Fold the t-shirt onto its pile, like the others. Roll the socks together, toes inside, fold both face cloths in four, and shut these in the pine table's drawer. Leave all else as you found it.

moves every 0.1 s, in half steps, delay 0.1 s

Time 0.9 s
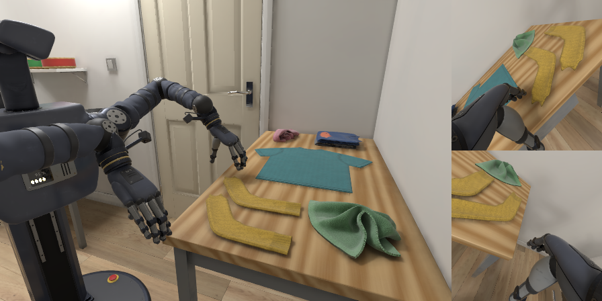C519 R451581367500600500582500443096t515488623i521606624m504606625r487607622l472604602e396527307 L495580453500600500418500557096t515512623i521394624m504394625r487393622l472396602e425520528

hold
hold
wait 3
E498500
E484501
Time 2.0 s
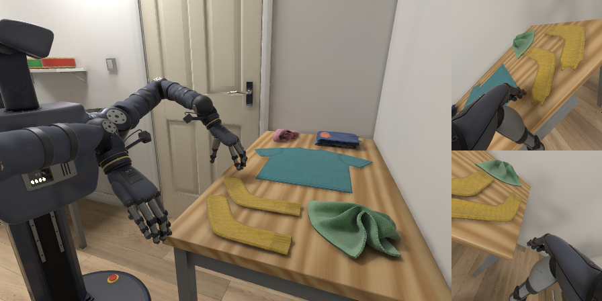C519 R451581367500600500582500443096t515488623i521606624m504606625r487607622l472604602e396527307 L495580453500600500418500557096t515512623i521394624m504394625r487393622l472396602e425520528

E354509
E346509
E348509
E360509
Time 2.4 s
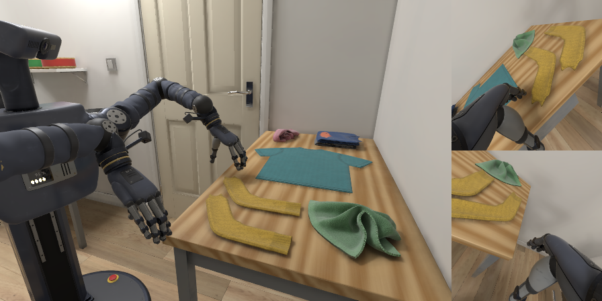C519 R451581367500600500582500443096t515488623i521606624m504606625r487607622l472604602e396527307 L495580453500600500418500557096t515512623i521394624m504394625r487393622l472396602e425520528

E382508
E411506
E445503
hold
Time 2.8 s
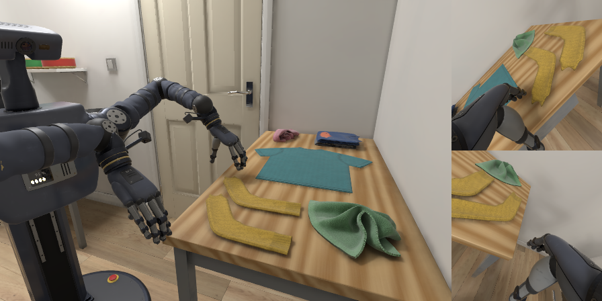C519 R451581367500600500582500443096t515488623i521606624m504606625r487607622l472604602e396527307 L495580453500600500418500557096t515512623i521394624m504394625r487393622l472396602e425520528

hold
hold
hold
hold
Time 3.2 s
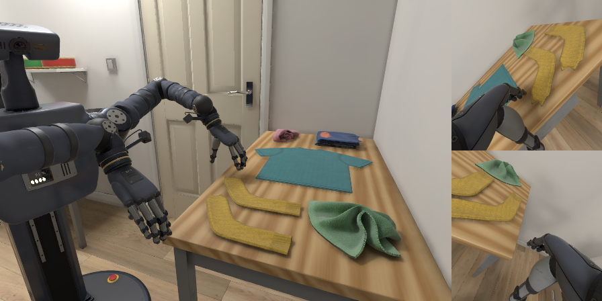C519 R451581367500600500582500443096t515488623i521606624m504606625r487607622l472604602e396527307 L495580453500600500418500557096t515512623i521394624m504394625r487393622l472396602e425520528

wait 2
E488500
E464500
E432500
E400500
E374500
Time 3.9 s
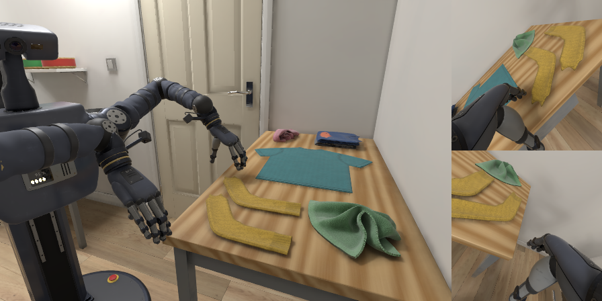C519 R451581367500600500582500443096t515488623i521606624m504606625r487607622l472604602e396527307 L495580453500600500418500557096t515512623i521394624m504394625r487393622l472396602e425520528

E357500
E352500
E358500
E376500
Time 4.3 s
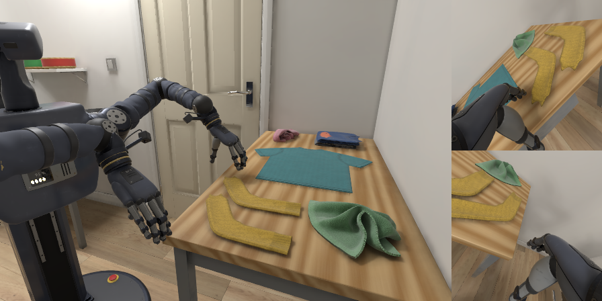C519 R451581367500600500582500443096t515488623i521606624m504606625r487607622l472604602e396527307 L495580453500600500418500557096t515512623i521394624m504394625r487393622l472396602e425520528

E404500
E438500
hold
hold
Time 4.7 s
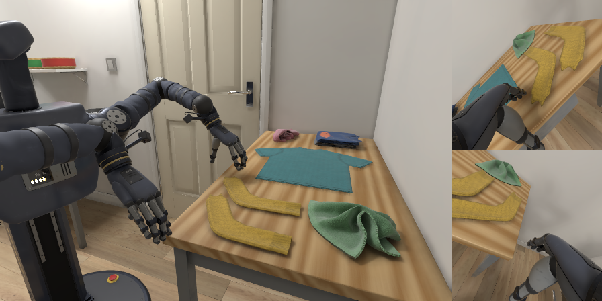C519 R451581367500600500582500443096t515488623i521606624m504606625r487607622l472604602e396527307 L495580453500600500418500557096t515512623i521394624m504394625r487393622l472396602e425520528

hold
hold
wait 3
R500498500 L500498500
R500492500e500492500 L500492500e500492500
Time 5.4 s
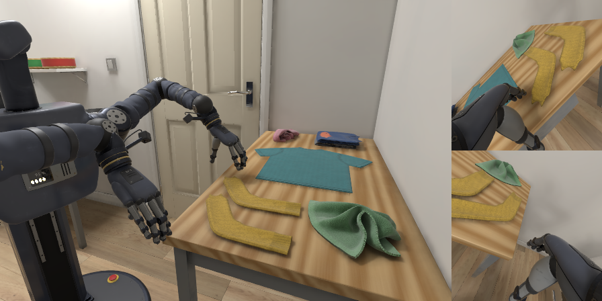C519 R451581367500600500582500443096t515488623i521606624m504606625r487607622l472604602e396527307 L495580453500600500418500557096t515512623i521394624m504394625r487393622l472396602e425520528

R500482500e500482500 L500482500e500482500
R500476500e500474500 L500476500e500474500
R498470501e500470500 L498470501e500468500
R498462501e500464500 L500462500e500462500
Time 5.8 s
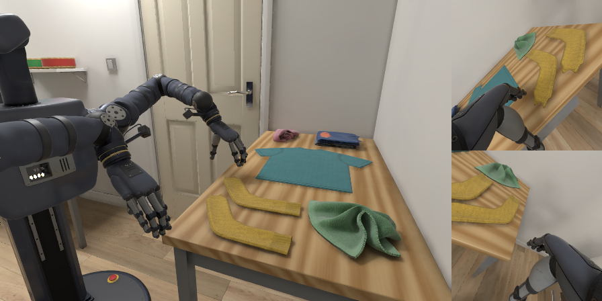C519 R451577367500600500582500443096t515488623i521606624m504606625r487607622l472604602e396523307 L495576453500600500418500557096t515512623i521394624m504394625r487393622l472396602e425517528

R500456500e500458500 L500456500e500460500
R499450498e498454501 L500450500e498460501
R500452500e498456501 L499452498e498462501
R500462500e500464500 L500462500e500464500
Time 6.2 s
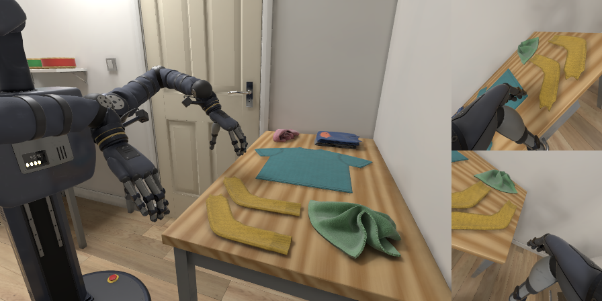C519 R451567367500600500582500443096t515488623i521606624m504606625r487607622l472604602e396514307 L495566453500600500418500557096t515512623i521394624m504394625r487393622l472396602e425508528

R500466500e500466500 L500466500e500464500
R500466500e500466500 L500466500e500464500
R500462500e500464500 L498462501e500464500
R500462500e500462500 L498462501e500462500
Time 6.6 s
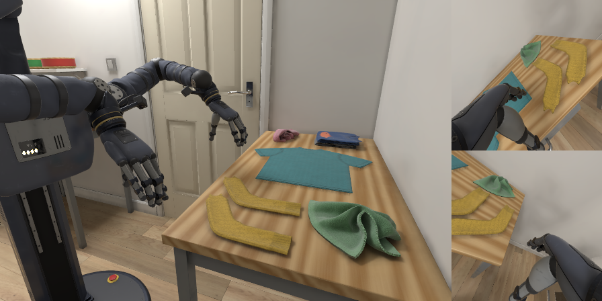C519 R451559367500600500582500443096t515488623i521606624m504606625r487607622l472604602e396506308 L495558453500600500418500557096t515512623i521394624m504394625r487393622l472396602e425500528

R500462500e500460500 L500460500e500462500
R500462500e500462500 L500462500e502462499
R500462500e500462500 L500462500e502460499
R500460500e500460500 L500460500e500458500
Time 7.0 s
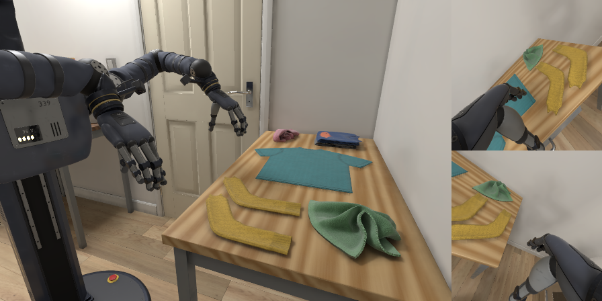C519 R451550367500600500582500443096t515488623i521606624m504606625r487607622l472604602e396498308 L495549453500600500418500557096t515512623i521394624m504394625r487393622l472396602e425492528

R498460499e500460500 L500460500e500460500
R498460499e500460500 L500460500e500460500
R500458500e500458500 L499458498e500460500
R500460500e500460500 L499460498e500460500
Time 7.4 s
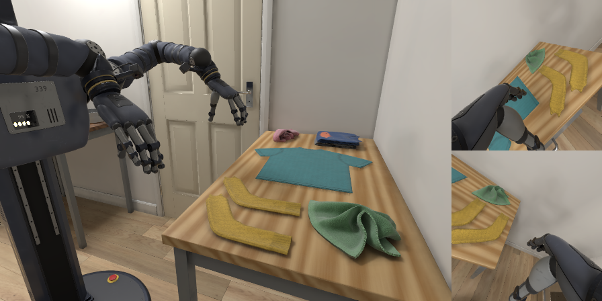C519 R451541367500600500582500443096t515488623i521606624m504606625r487607622l472604602e396489307 L495540453500600500418500557096t515512623i521394624m504394625r487393622l472396602e425483528

R500460500e500462500 L500462500e500462500
R500462500e500462500 L500462500e500462500
R500462500e500462500 L500462500e500462500
R500462500e500462500 L498462501e500462500
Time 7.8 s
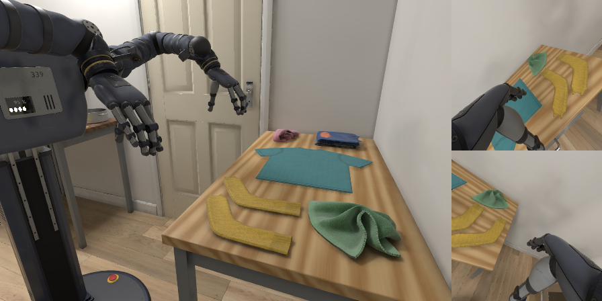C519 R451532367500600500582500443096t515488623i521606624m504606625r487607622l472604602e396480308 L495531452500600500418500557096t515512623i521394624m504394625r487393622l472396602e425474528

R500464500e500462500 L498462501e500462500
R500462500e500462500 L500460500e500460500
R498462501e500462500 L500462500e500460500
R500460500e500460500 L500462500e500460500
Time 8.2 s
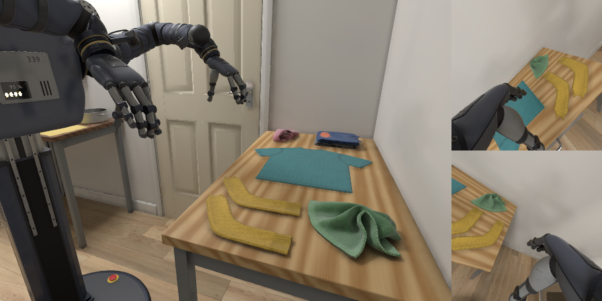C519 R451524367500600500582500443096t515488623i521606624m504606625r487607622l472604602e396472308 L495523453500600500418500557096t515512623i521394624m504394625r487393622l472396602e425466528

R499460498e500460500 L500460500e500462500
R500460500e500460500 L500460500e500462500
R500462500e500462500 L500462500e500462500
R500462500e500462500 L500462500e500462500
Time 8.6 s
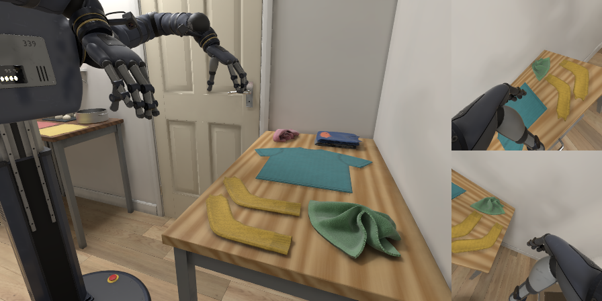C519 R451515367500600500582500443096t515488623i521606624m504606625r487607622l472604602e396463308 L495514453500600500418500557096t515512623i521394624m504394625r487393622l472396602e425457528

R500462500e500462500 L500462500e500462500
R500464500e500464500 L499462498e500462500
R498464501e500464500 L498464499e500464500
R498462499e500464500 L498462501e500464500
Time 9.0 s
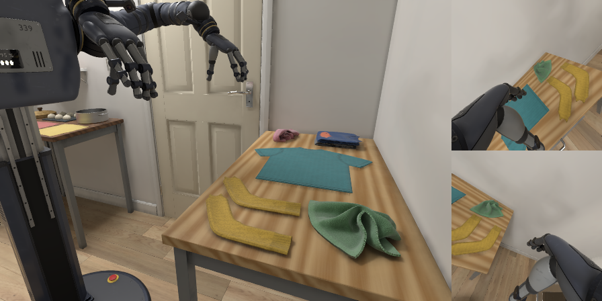C519 R451507367500600500582500443096t515488623i521606624m504606625r487607622l472604602e396454308 L495506452500600500418500557096t515512623i521394624m504394625r487393622l472396602e425449528

R499464498e500464500 L500464500e500462500
R500470500e502466499 L500470500e502462499
R500478500e502472499 L500478500e502468499
R500486500e502482499 L500486500e500480500
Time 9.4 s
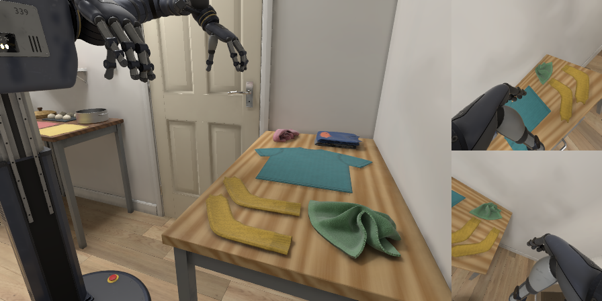C519 R451500367500600500582500443096t515488623i521606624m504606625r487607622l472604602e396447307 L495499453500600500418500557096t515512623i521394624m504394625r487393622l472396602e425441528

Le500492500
hold
hold
hold
hold
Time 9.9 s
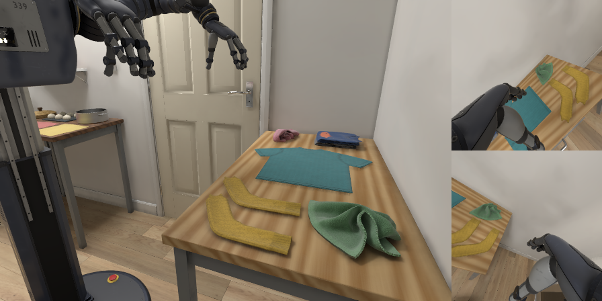C519 R451499367500600500582500443096t515488623i521606624m504606625r487607622l472604602e396444307 L495498453500600500418500557096t515512623i521394624m504394625r487393622l472396602e425438528

hold
R499502504504502501500
R500506508513504501500
R502512514518506499500e496510493
R503516518525508500500e497510495 L499498498
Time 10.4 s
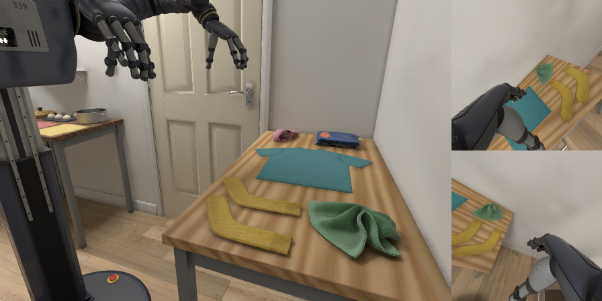C519 R451500368500600506581504442096t515488623i521606624m504606625r487607622l472604602e396446307 L495498453500600500418500557096t515512623i521394624m504394625r487393622l472396602e425438528

R502518524532510502500e496518491
R503520528538514503500e492524486
R502520532543518505500e492528486
R503518536549522506500e489530482
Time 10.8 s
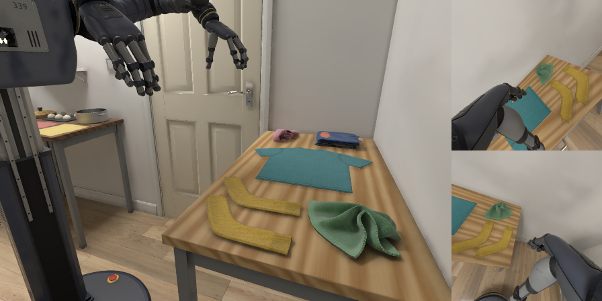C519 R452504375500595531575521438096t515488623i521606624m504606625r487607622l472604602e395449305 L495498453500600500418500557096t515512623i521394624m504394625r487393622l472396602e425438528

R506516540555526506500e487534481
R507512542560530509500e484538479
R509506541568534513500e482544480
R514500538572538516500e480548478
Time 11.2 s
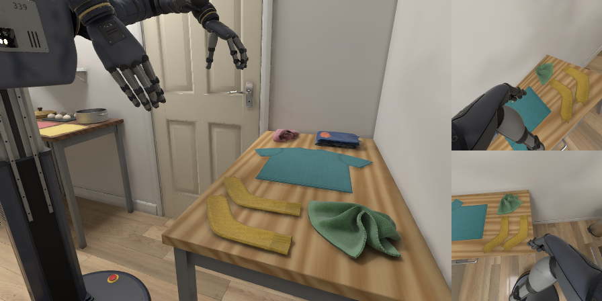C519 R454506386505573568560553439096t515488623i521606624m504606625r487607622l472604602e393457301 L495498452500600500418500557096t515512623i521394624m504394625r487393622l472396602e425438528

R517494533575542520500e476552479
R521486525578548523500e474550480
R524478521584550528500e473552482
R516464529593544533500e472570489
